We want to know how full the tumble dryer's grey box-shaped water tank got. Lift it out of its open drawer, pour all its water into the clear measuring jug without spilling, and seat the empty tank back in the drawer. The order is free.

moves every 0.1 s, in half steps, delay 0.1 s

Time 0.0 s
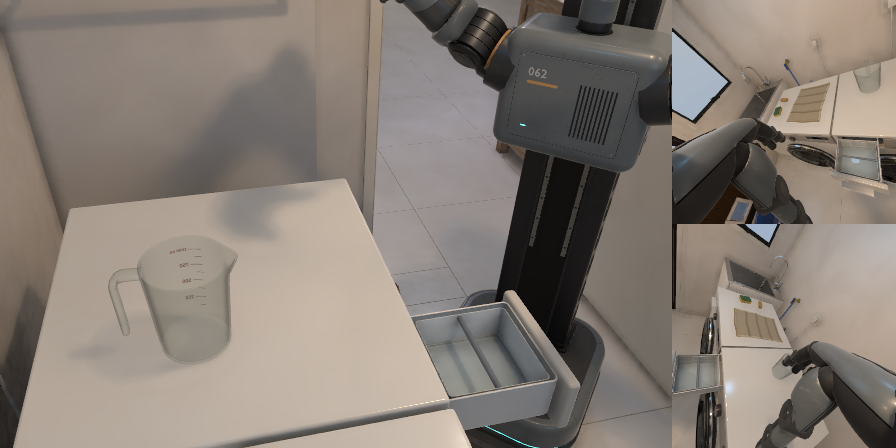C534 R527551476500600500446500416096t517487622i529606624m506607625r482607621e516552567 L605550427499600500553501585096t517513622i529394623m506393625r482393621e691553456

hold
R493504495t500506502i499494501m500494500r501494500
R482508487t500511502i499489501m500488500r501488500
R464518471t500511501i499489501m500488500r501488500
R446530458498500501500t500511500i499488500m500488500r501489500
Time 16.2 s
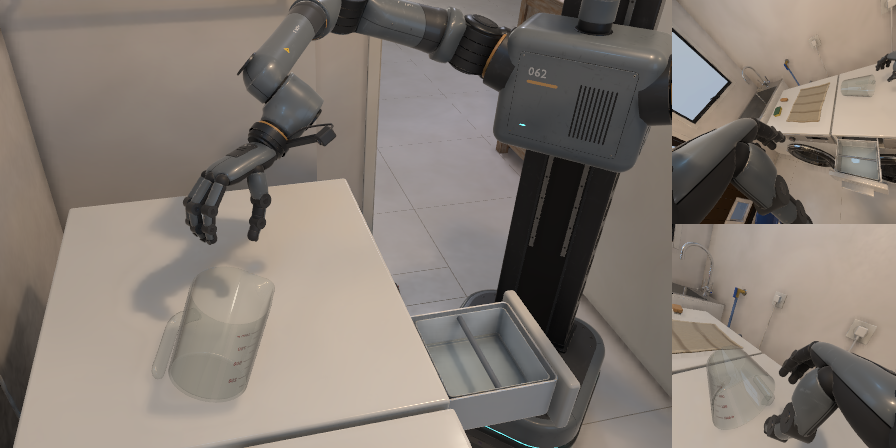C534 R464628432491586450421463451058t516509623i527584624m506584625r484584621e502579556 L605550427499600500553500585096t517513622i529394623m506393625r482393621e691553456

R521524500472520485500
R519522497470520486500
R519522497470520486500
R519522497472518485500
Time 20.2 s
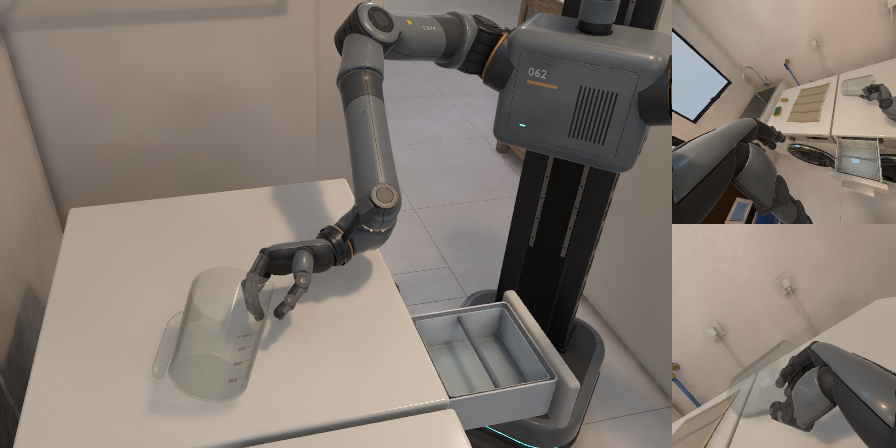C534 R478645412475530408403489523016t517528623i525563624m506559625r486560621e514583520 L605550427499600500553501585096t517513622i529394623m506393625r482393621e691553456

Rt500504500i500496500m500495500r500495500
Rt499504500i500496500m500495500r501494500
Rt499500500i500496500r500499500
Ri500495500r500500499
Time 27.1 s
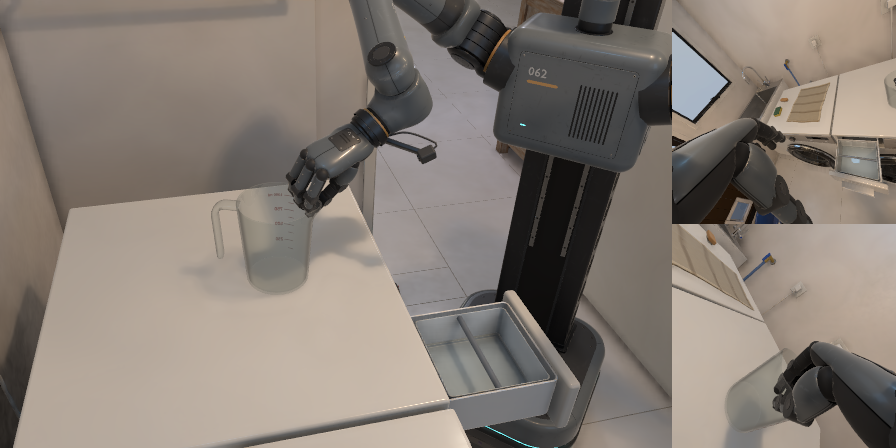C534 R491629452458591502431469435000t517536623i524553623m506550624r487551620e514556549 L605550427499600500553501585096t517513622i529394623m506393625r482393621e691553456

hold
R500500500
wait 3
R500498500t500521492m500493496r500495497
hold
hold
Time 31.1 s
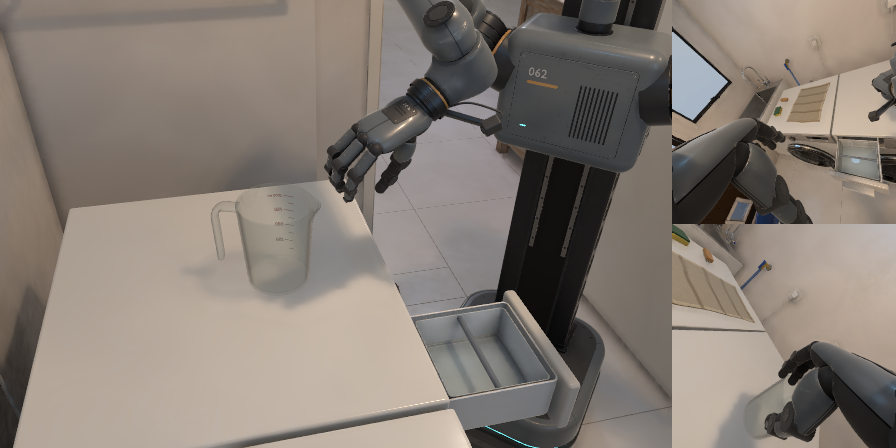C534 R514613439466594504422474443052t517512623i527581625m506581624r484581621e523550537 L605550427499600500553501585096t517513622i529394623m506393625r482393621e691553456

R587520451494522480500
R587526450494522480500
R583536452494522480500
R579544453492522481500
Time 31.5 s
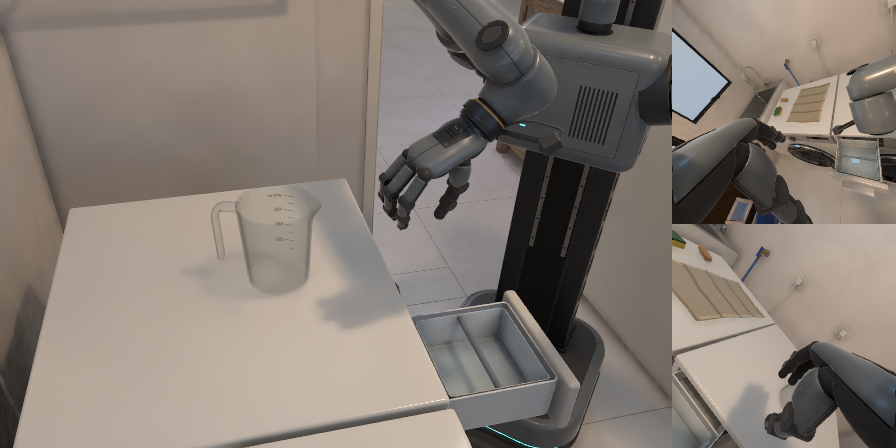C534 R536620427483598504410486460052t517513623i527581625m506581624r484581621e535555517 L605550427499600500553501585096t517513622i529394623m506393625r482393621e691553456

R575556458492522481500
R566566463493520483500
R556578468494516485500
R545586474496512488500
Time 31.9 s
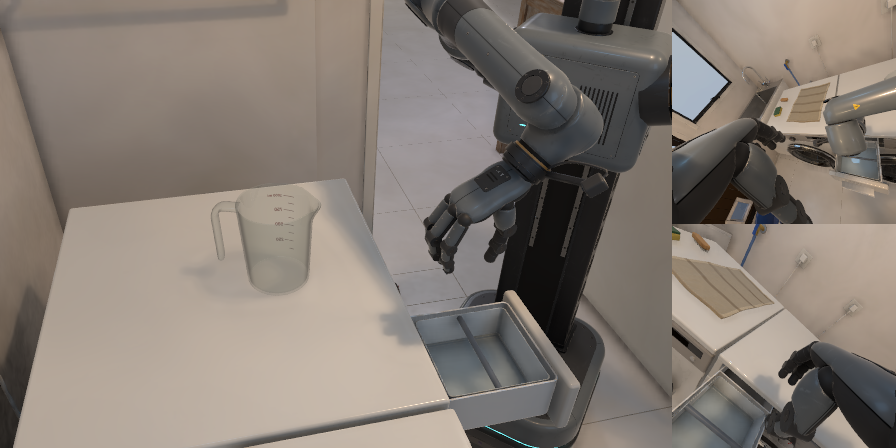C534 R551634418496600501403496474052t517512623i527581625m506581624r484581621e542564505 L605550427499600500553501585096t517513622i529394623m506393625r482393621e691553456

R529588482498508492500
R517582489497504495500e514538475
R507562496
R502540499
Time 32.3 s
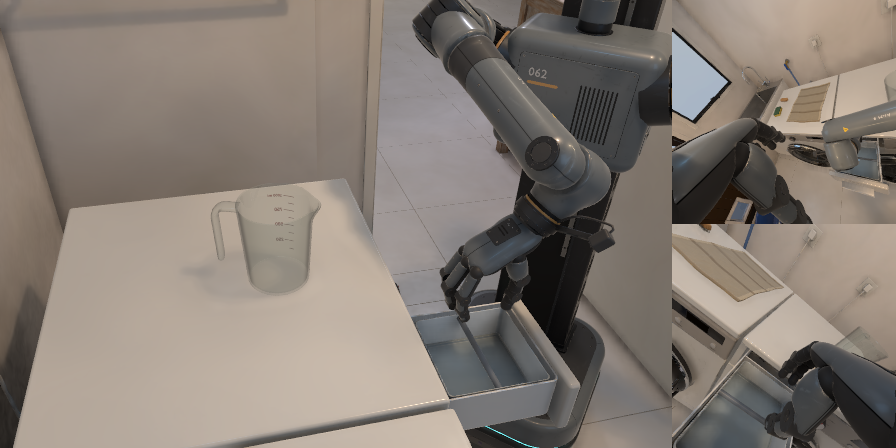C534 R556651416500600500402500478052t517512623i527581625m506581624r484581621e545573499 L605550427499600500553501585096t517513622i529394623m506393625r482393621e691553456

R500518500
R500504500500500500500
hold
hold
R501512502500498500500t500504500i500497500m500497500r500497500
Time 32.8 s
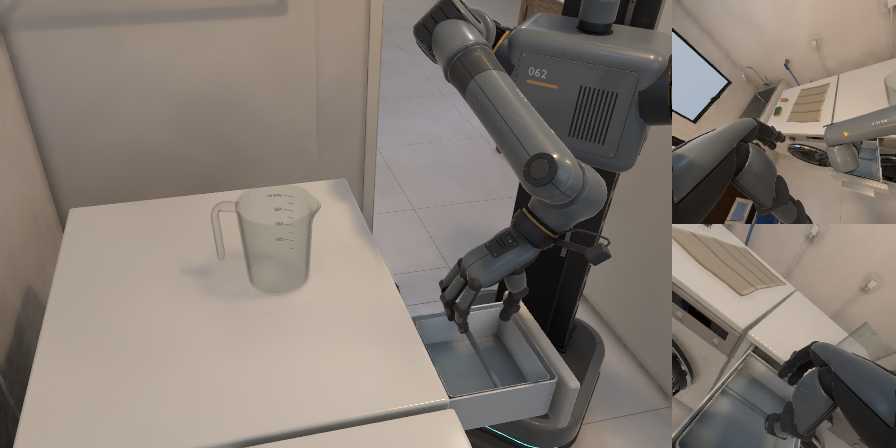C534 R556653416500600500402500478052t517512623i527581625m506581624r484581621e545574498 L605550427499600500553501585096t517513622i529394623m506393625r482393621e691553456

R502528504500496500500t500506500i500495500m500495500r500495500
R503548505500494500500
R502558504500492500500t500504500i499494500m500495500r500495500
R501558502500494500500t500503500i499494500m500495500r500495500
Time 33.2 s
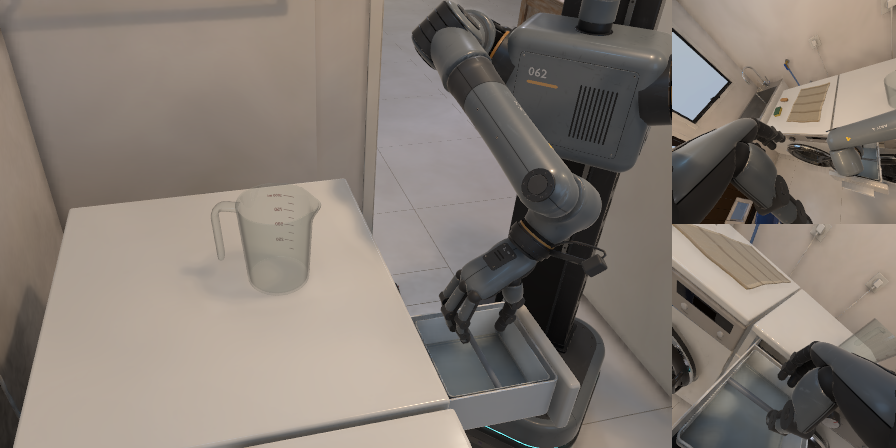C534 R556662416500600500403500474042t517518623i526576625m506576624r485576621e545578497 L605550427499600500553501585096t517513622i529394623m506393625r482393621e691553456

R501552502t500503500i499494500m500495500r500495500
R503540501t500503500i499494499m500495500r500495500
R500530500t500503500i499494499m500495500r500495500
R497516499t500503500i499494500m500495500r500495500
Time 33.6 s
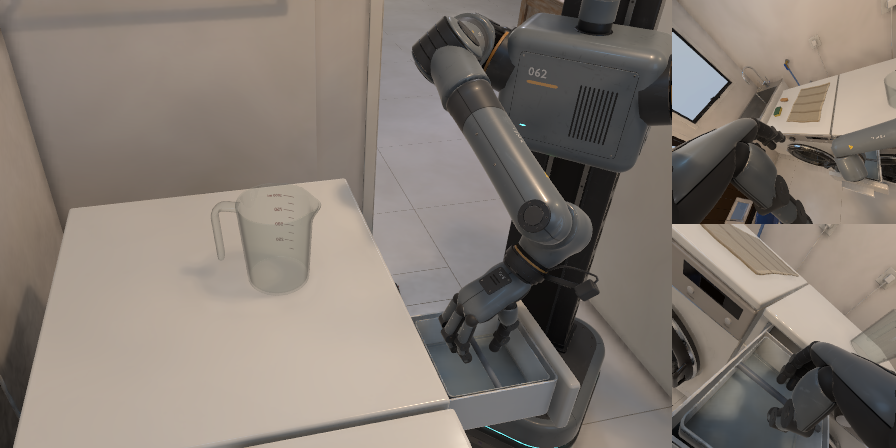C534 R557672416500600500404500473031t517521623i525568624m506570624r485570621e545583496 L605550427499600500553501585096t517513622i529394623m506393625r482393621e691553456

Rt500504500m500495500r500496500
Ri500496500m500495500r500496500
R501498502t500504500i499495500m500495500r500496500
Rt500504500i499495500m500495500r500496500
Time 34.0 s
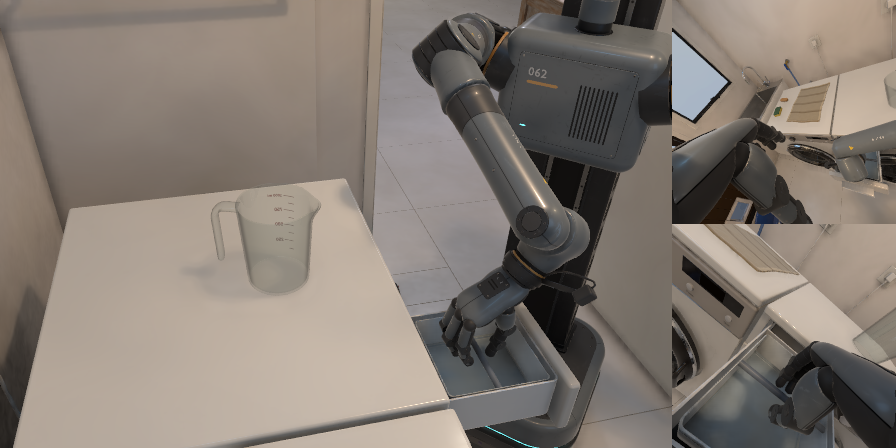C534 R556672417500600500404500473022t517525623i525563625m506564625r486565621e545583495 L605550427499600500553501585096t517513622i529394623m506393625r482393621e691553456

Rt500504500i500495500m500495500r500495500
Rt500504500i499494500m500495500r500496500
Rt500504500i499494500m500495500r500495500
Rt500504500i499494500m500495500r500495500
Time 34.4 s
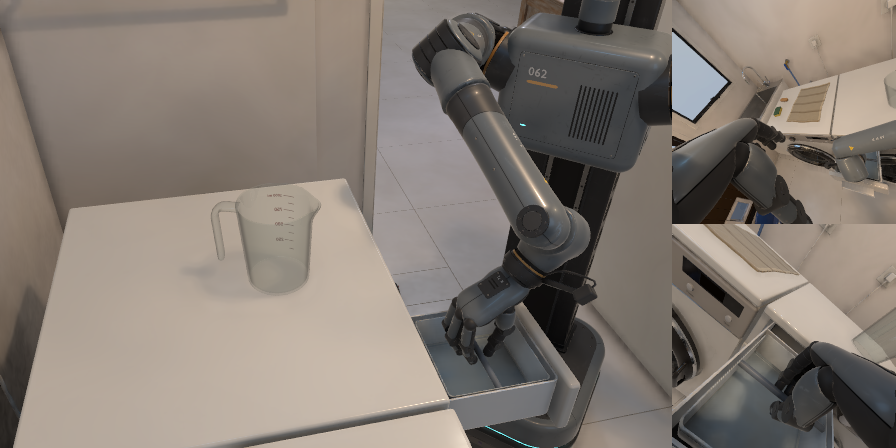C534 R556672417500600500404500473013t517529623i524557625m506559625r486560621e545583495 L605550427499600500553501585096t517513622i529394623m506393625r482393621e691553456

Rt499504500m500495500r500495500
Rt499505500i500499499m500495500r500495500
Rt500506499i500494498m500498499r501494500
Rt502520493i499487495m500495497r501493500
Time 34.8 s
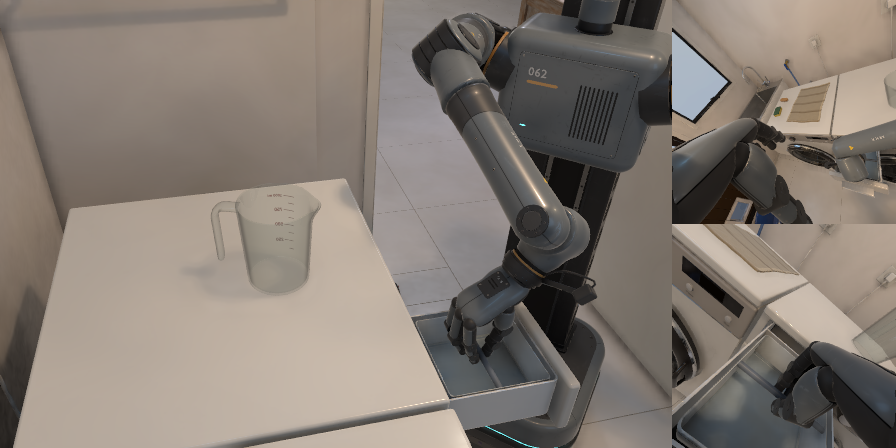C534 R556672417500600500404500473006t517532624i524555625m506554625r487554621e545583495 L605550427499600500553501585096t517513622i529394623m506393625r482393621e691553456

Rt505532485i498479490m500492494r500494498
Rt505536482i498477489m500490495r501493497
Rt505536482i498476489m500489495r501492496
Rr500494497
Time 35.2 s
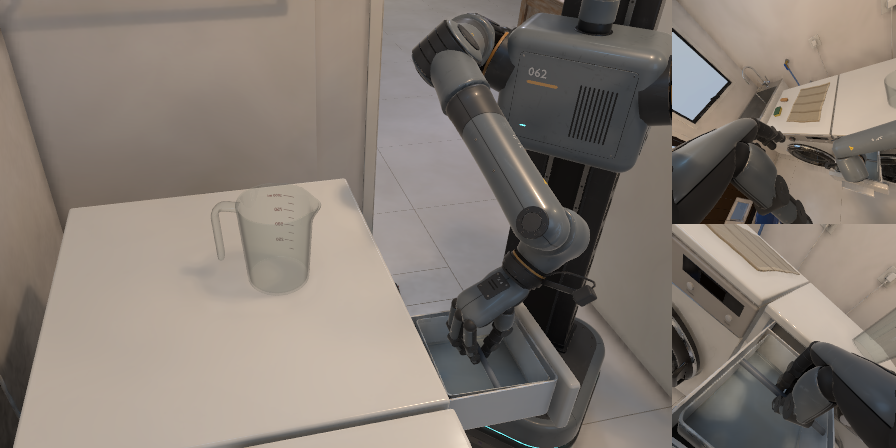C534 R556673417500600500404500473001t517535623i524552625m506553624r487552621e545583495 L605550427499600500553500585096t517513622i529394623m506393625r482393621e691553456

Rm500490495
R500494500m500491495
hold
R500494500
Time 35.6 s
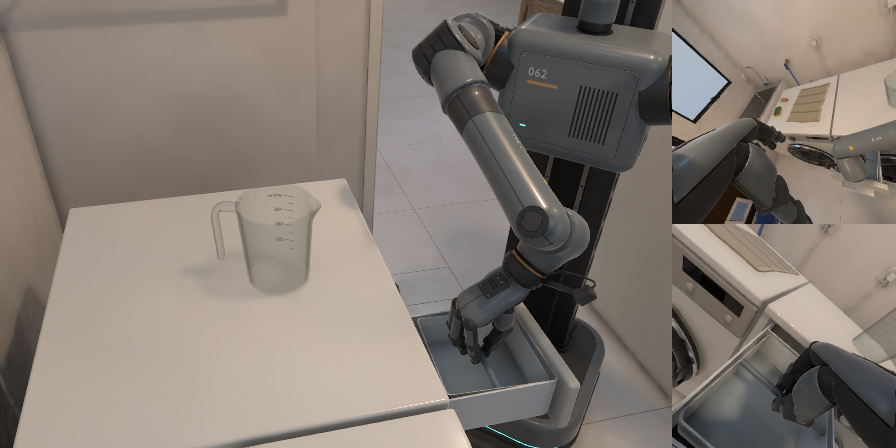C534 R556672416500600500404500473001t517534623i524552625m506552624r487551621e545583495 L605550427499600500553500585096t517513622i529394623m506393625r482393621e691553456

hold
hold
hold
Rt502519493i499488495m500496498r500498499
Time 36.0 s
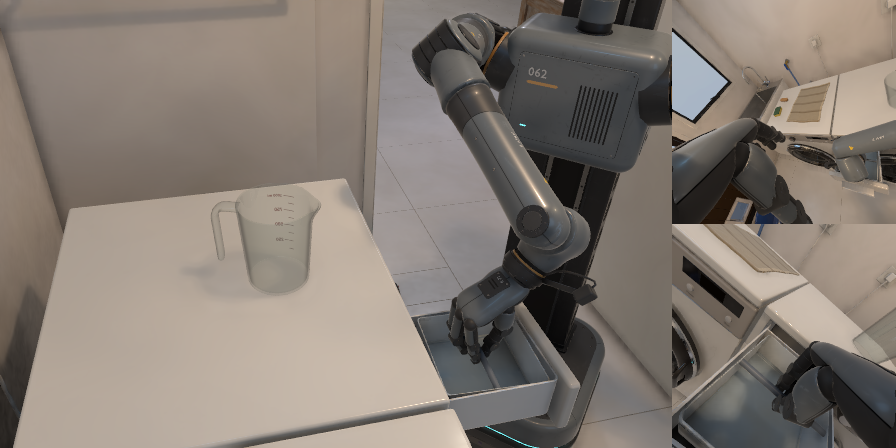C534 R556672416500600500404500473002t517534623i524552625m506552624r487551621e545583495 L605550427499600500553500585096t517513622i529394623m506393625r482393621e691553456

Rt499500500i500499500m500499500r500500501
Rt500499500i500501500m500501500r500501500
Rt500499500i500501500m500502500r500502500
Rt500500499i500502499m500502499r500503500
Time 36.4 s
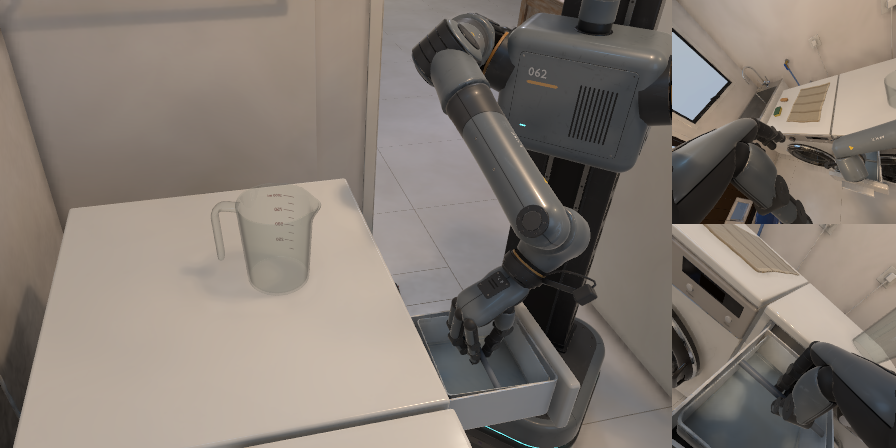C534 R556672416500600500404500473007t517530624i524553626m506553624r487552621e545583496 L605550427499600500553501585096t517513622i529394623m506393625r482393621e691553456

Rt500500499i501507501m500503500r500503500
Rt500495499i501515499m500510500r499511500
Rt500492499i502519498m500512500
Rt500493500i501513497m500510500
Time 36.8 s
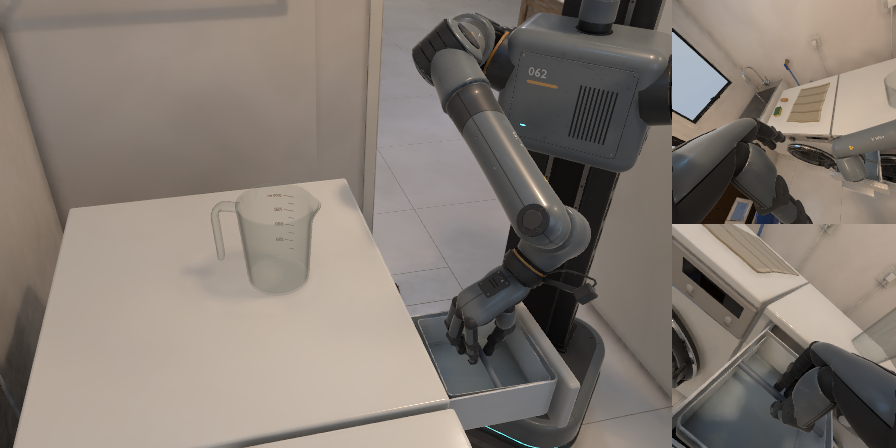C534 R556672416500600500404500473016t517528623i525560627m506559624r486559621e545583496 L605550427499600500553501585096t517513622i529394623m506393625r482393621e691553456

Rt500498501i500505499r499506500
Rt500503501i500499501
Ri500497501
R500498500i500498500
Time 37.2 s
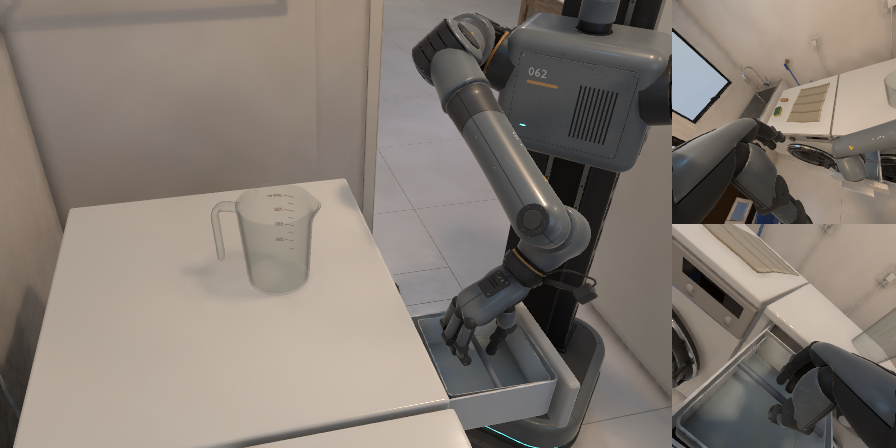C534 R556672416500600500404500473026t517525624i525568625m506567624r486567621e545583496 L605550427499600500553501585096t517513622i529394623m506393625r482393621e691553456

R500496500
R500494500
hold
hold
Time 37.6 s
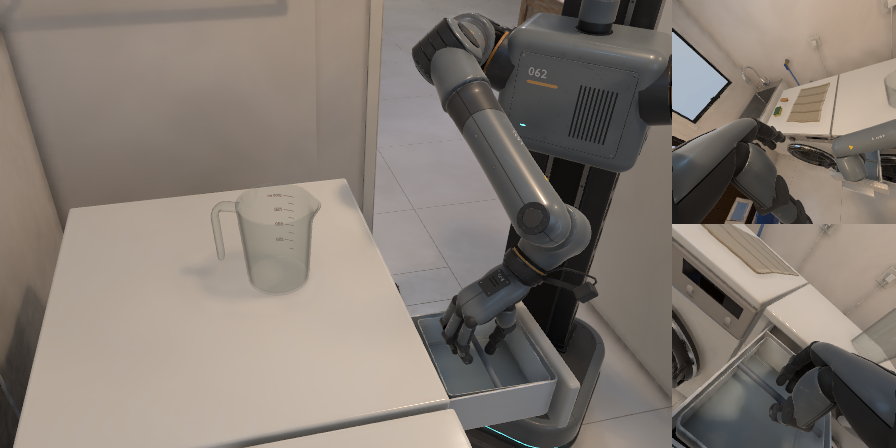C534 R556671416500600500404500473024t517526624i525567625m506567624r486567621e545583496 L605550427499600500553501585096t517513622i529394623m506393625r482393621e691553456

hold
hold
hold
R500504500
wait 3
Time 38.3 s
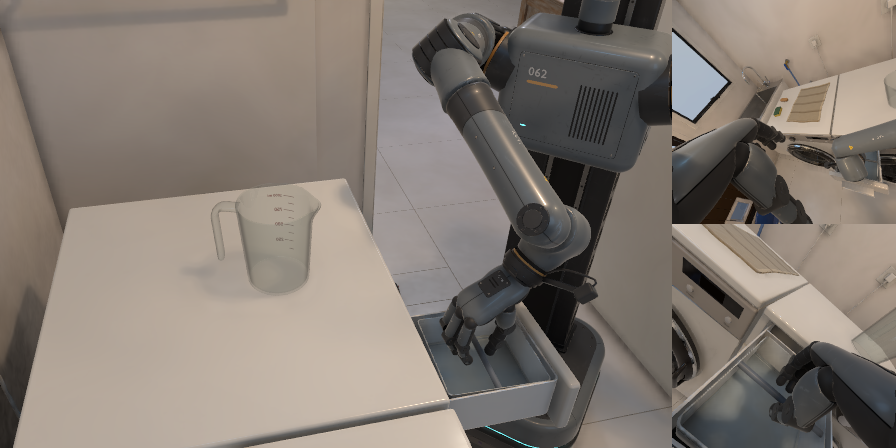C534 R556672416500600500404500473024t517526624i525567625m506567624r486567621e545583496 L605550427499600500553501585096t517513622i529394623m506393625r482393621e691553456

Rt500506500i500495500m500496501r500495500
hold
Rt500506500m500495500r500495500
Rt500501500i500495500m500494500r500495500
Ri500495500m500494500r500495500
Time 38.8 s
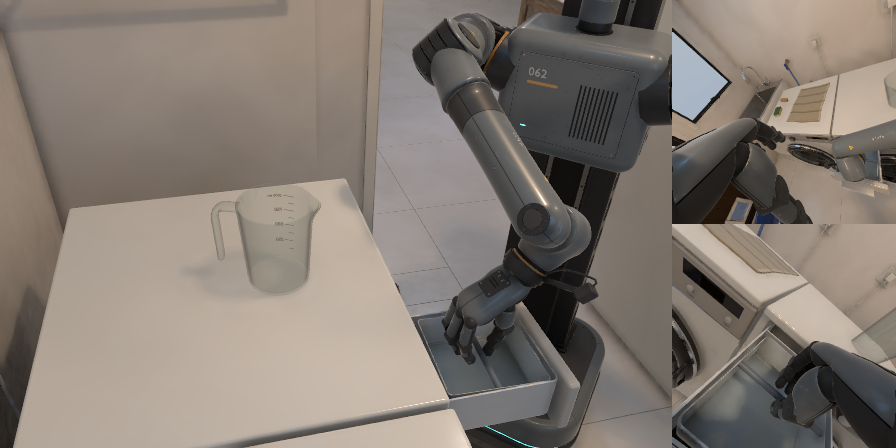C534 R557672416500600500404500473016t517530624i525562625m506562625r486562621e545583496 L605550427499600500553501585096t517513622i529394623m506393625r482393621e691553456

R498500501i500495500m500495500r500495500
Ri499495500m500494500r501494500
Ri500495500m500494500r500494500
Ri499494500m500495500r500495500
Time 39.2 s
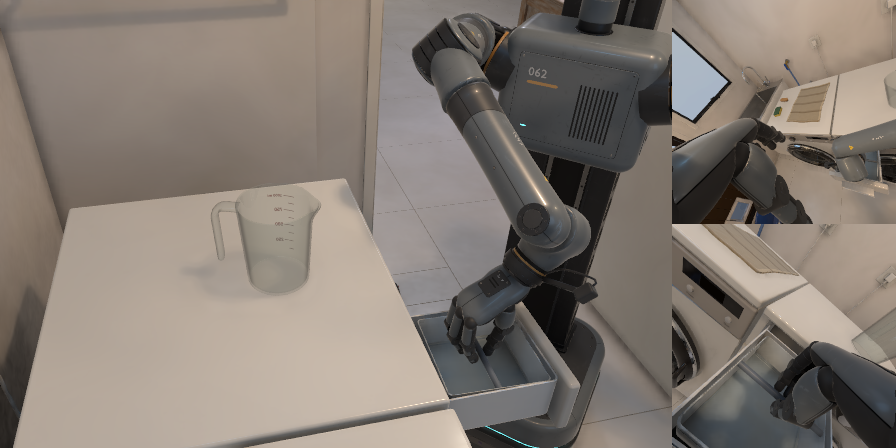C534 R556672416500600500404500473009t517530624i524556625m506554625r487555621e545583496 L605550427499600500553501585096t517513622i529394623m506393625r482393621e691553456

Rt500507498i500498499m500499499r500495500
Rt502521493i499491496m500497497
Rt504534486i499485492m500493495
Rt505538482i498480490m500490494r501493497
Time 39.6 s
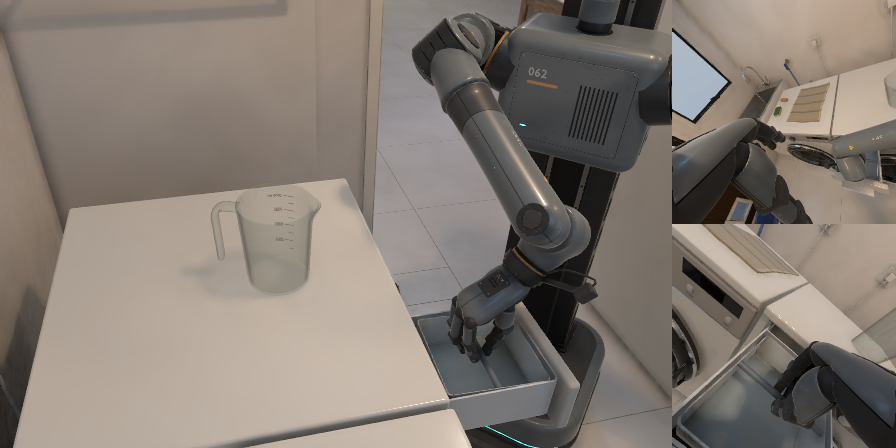C534 R556672416500600500404500473005t517532623i524554625m506553624r487552622e545583496 L605550427499600500553501585096t517513622i529394623m506393625r482393621e691553456

hold
Ri498479489m500489494r501491496
hold
hold
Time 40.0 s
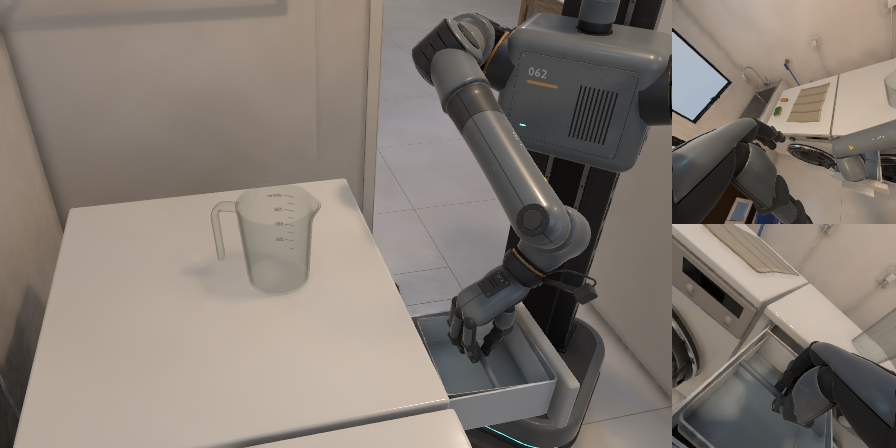C534 R556672416500600500404500473004t517534623i524554624m506553624r487551622e545583496 L605550427499600500553501585096t517513622i529394623m506393625r482393621e691553456

hold
hold
R501496502
hold
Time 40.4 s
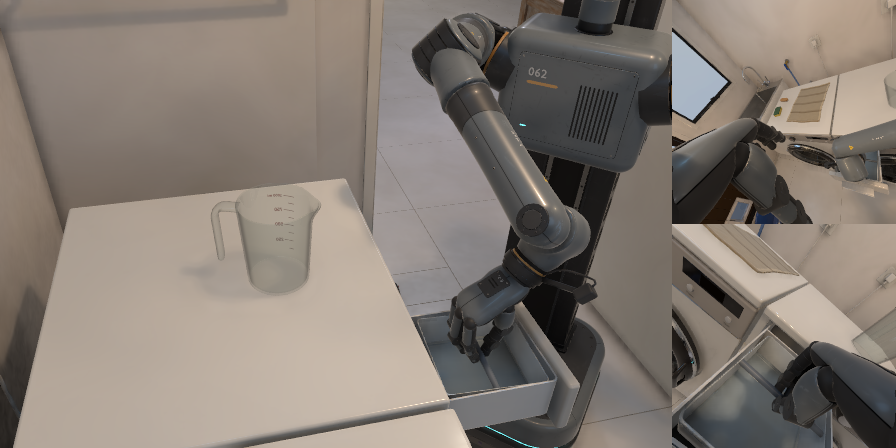C534 R556672416500600500404500473003t517533623i524554624m506553624r487551622e545583496 L605550427499600500553501585096t517513622i529394623m506393625r482393621e691553456

hold
R503486501
R503476501
R500460500
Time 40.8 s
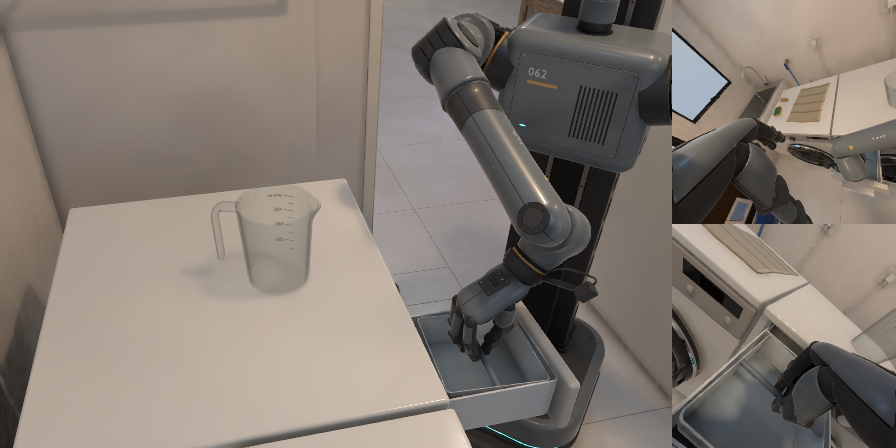C534 R557671416500600500404500473004t517533623i524554624m506553624r487551622e545582496 L605550426499600500553500585096t517513622i529394623m506393625r482393621e691553456

R500446500
R501430502t505537482m500490495
R501422502
R499408503500500500500
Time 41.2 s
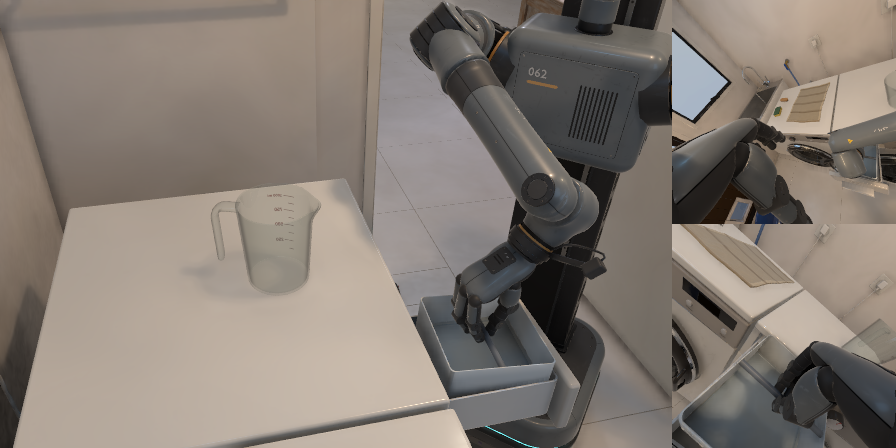C534 R556659416500600500404500473004t517533623i524554624m506553624r487550622e544577498 L605550427499600500553500585096t517513622i529394623m506393625r482393621e691553456

R494398506
R481396512
R469398519
R458402522502502499500
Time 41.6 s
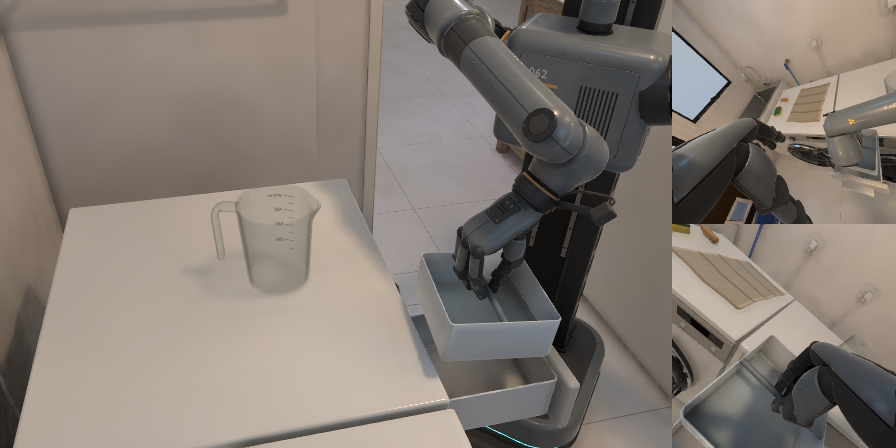C534 R554638418500600500404500473004t517533623i524554624m506552624r487550621e542567503 L605550426499600500553500585096t517513622i529394623m506393625r482393621e691553456

R449406527503504501500e479458541
R444414532504504500500e478462543
R439418534504504500500m500492496e476466544
R433422536505506502500
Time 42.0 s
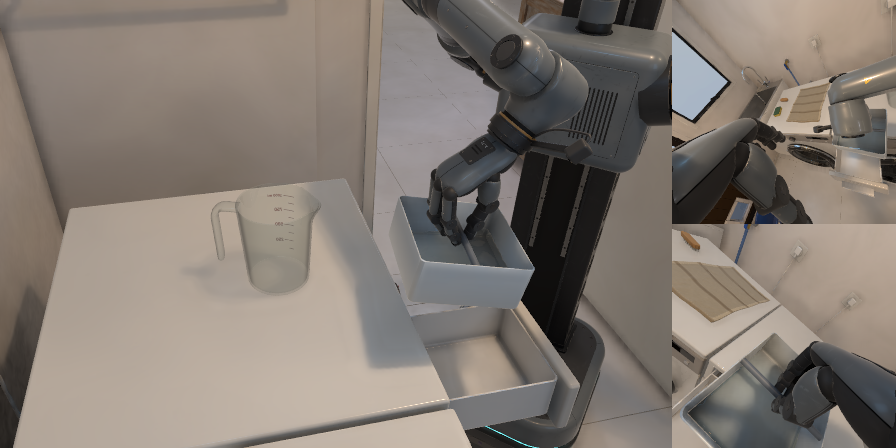C534 R542619424500600502403500475004t517533623i524554624m506552624r487549621e537558512 L605550427499600500553500585096t517513622i529394623m506393625r482393621e691553456

R428428538505508502500
R424436540507508501500
R420444540507508501500
R416452542507508501500
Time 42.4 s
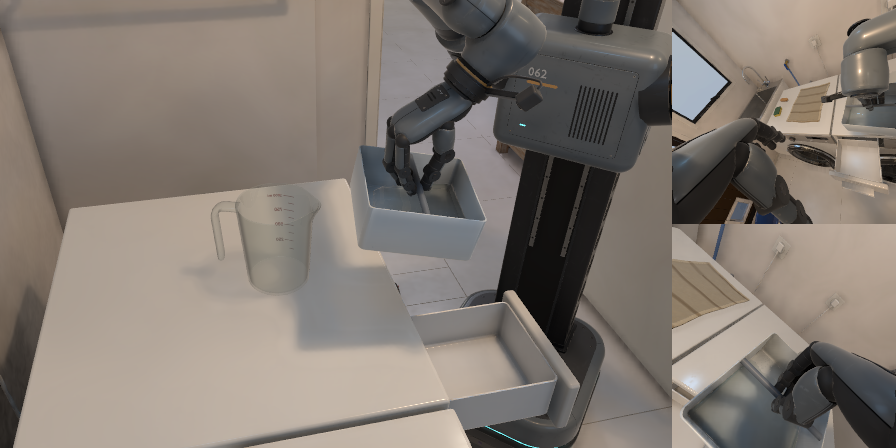C534 R524603433499600507402500481004t517533623i524554624m506552624r487549621e530553523 L605550427499600500553500585096t517513622i529394623m506393625r482393621e691553456

R412458547507508501500
R410470548508508502500
R408478549508510503500
R407488547507510501500
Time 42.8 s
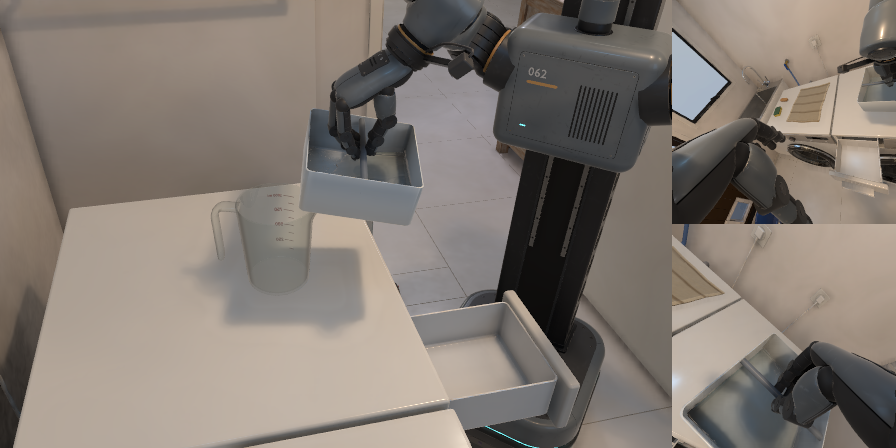C534 R507597442498599512401500487004t517533623i524554624m506552624r487549621e526552529 L605550427499600500553501585096t517513622i529394623m506393625r482393621e691553456

R405494548505508502500e478504532
R406500550505506502500e478504532
R408500549505506502500e477508530
R410502548505506502500e479510525
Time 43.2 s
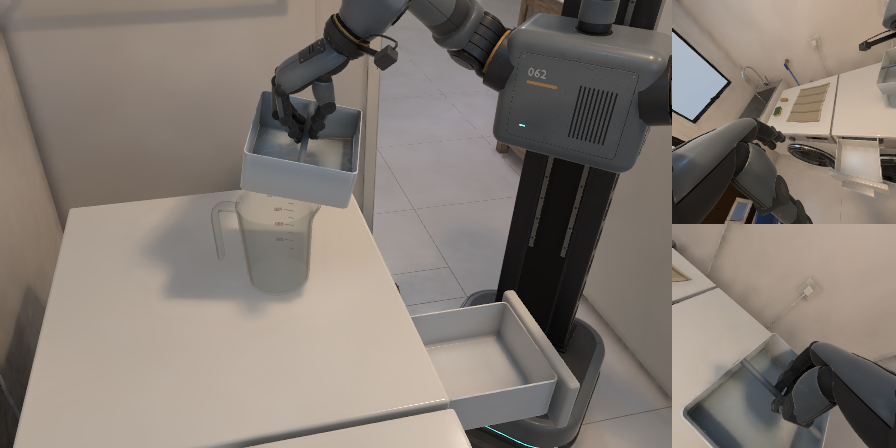C534 R484597454498598518400500493004t517533623i524554624m506552624r487549621e519554538 L605550427499600500553501585096t517513622i529394623m506393625r482393621e691553456

R413502546504506503500
R422502541
R431500536501502502500
R445498529
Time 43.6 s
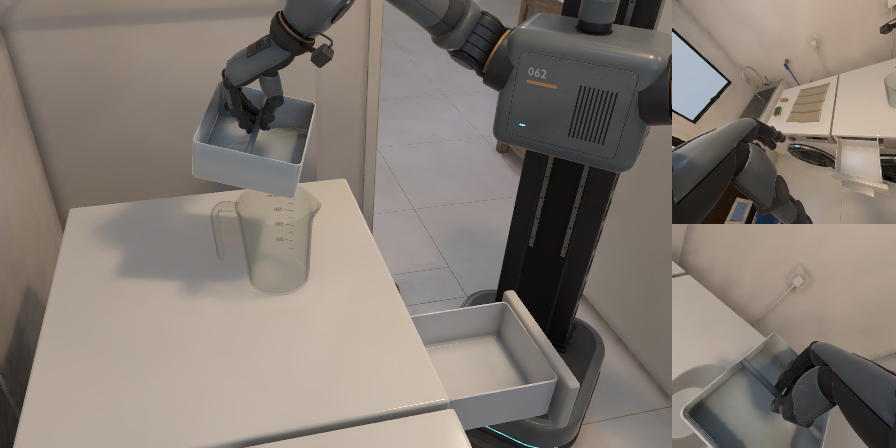C534 R466598464498598520400499496004t517533623i524554624m506552624r487549621e515557543 L605550427499600500553500585096t517513622i529394623m506393625r482393621e691553456

R458498522500502500500
R470498516
R481496510500500500500
R492496506
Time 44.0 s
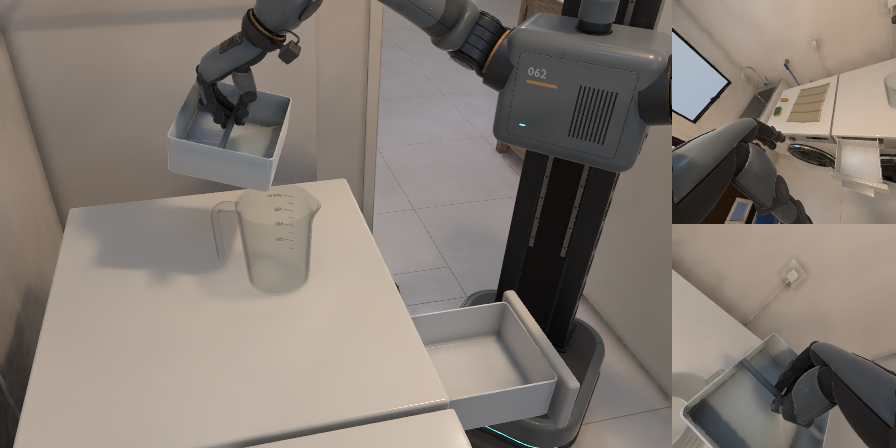C534 R459598467498598520400499497004t517533623i524554624m506552624r487549621e514558544 L605550427499600500553500585096t517513622i529394623m506393625r482393621e691553456

hold
hold
Rt504537482m500493497r501493496
hold
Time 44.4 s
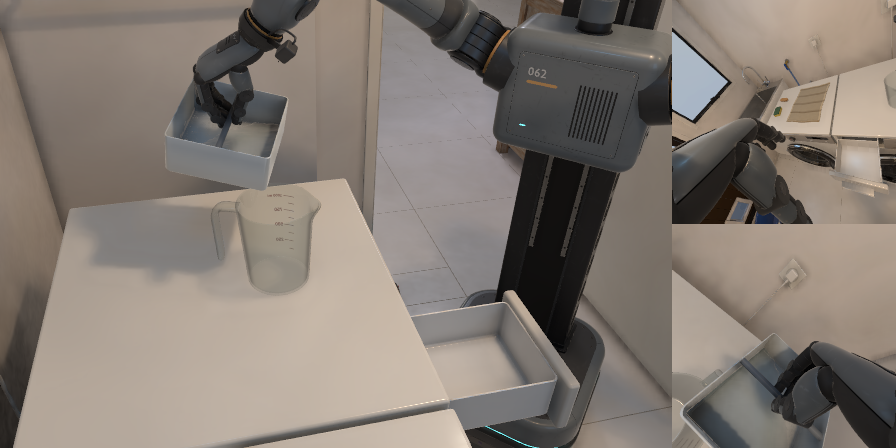C534 R458598468498598520400499497004t517533623i524554624m506552624r487549621e514558544 L605550427499600500553501585096t517513622i529394623m506393625r482393621e691553456

hold
hold
hold
hold
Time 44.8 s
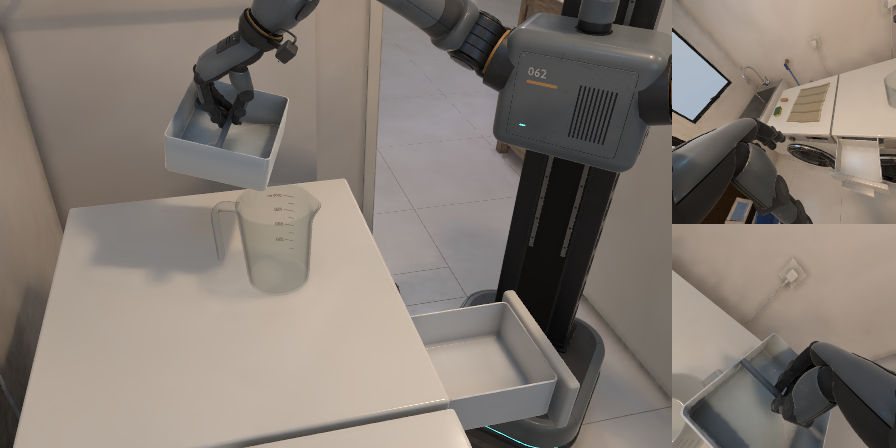C534 R458598468498598520400499497004t517533623i524554624m506552624r487548620e514558544 L605550427500600500553500585096t517513622i529394623m506393625r482393621e691553456

hold
hold
hold
hold
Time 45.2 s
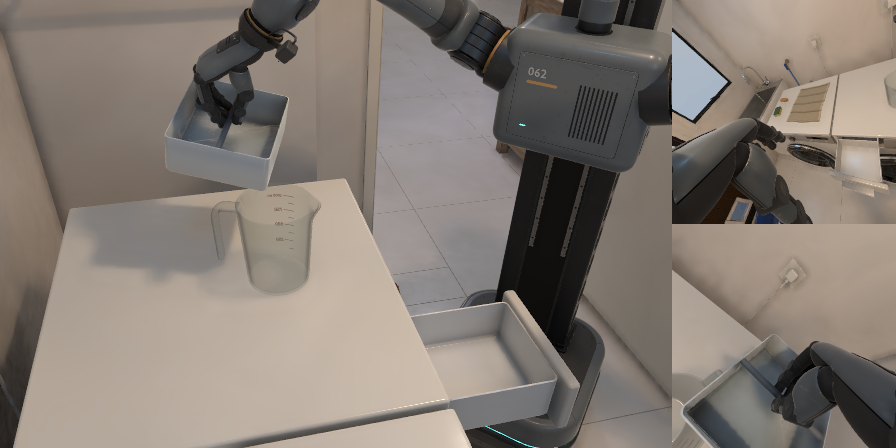C534 R458598468498598520400499497004t517533623i524554624m506552624r487548620e514558544 L605550427500600500553500585096t517513622i529394623m506393625r482393621e691553456

hold
hold
hold
hold
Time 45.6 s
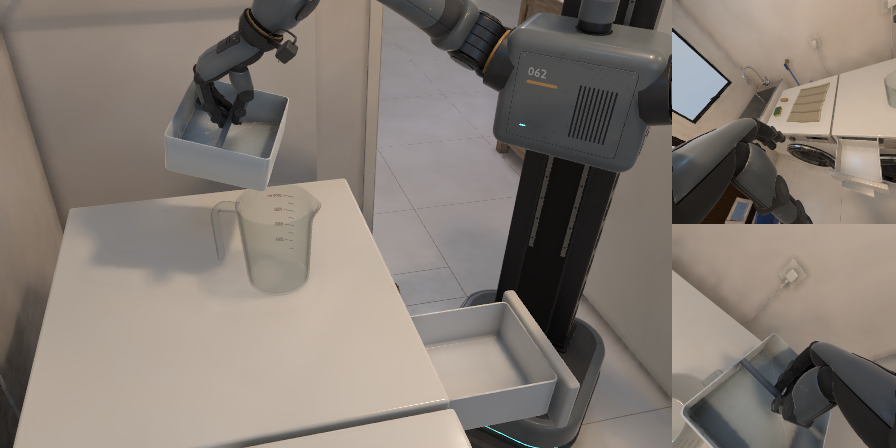C534 R458598468498598520400499497004t517533623i524554624m506552624r487548620e514558544 L605550427500600500553500585096t517513622i529394623m506393625r482393621e691553456

hold
hold
hold
hold
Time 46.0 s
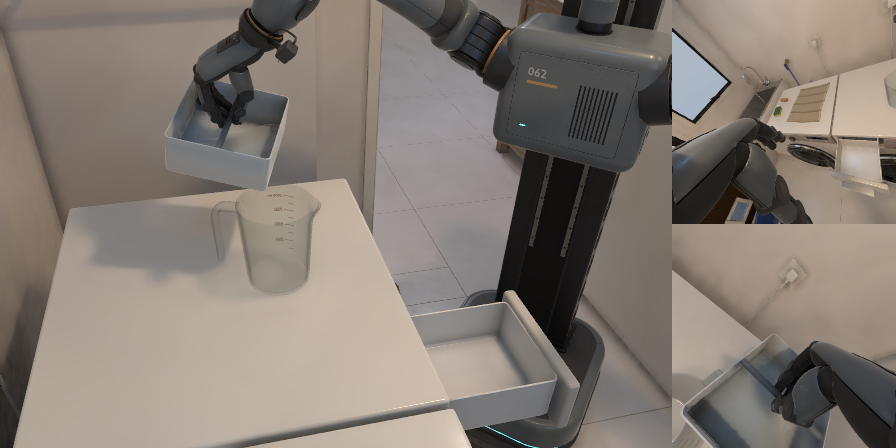C534 R458598468498598520400499497004t517533623i524554624m506552624r487548620e514558544 L605550427500600500553500585096t517513622i529394623m506393625r482393621e691553456

hold
hold
hold
hold
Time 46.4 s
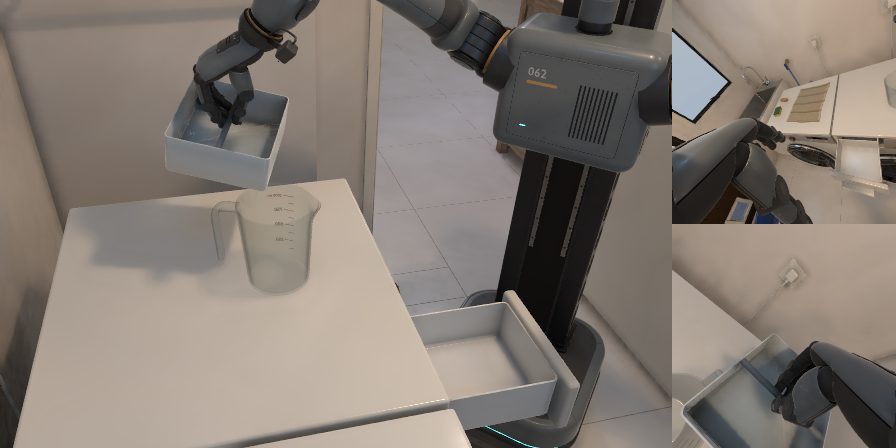C534 R458598468498598520400499497004t517533623i524554624m506552624r487548620e514558544 L605550427500600500553500585096t517513622i529394623m506393625r482393621e691553456

hold
hold
hold
Rt503537482r500495497
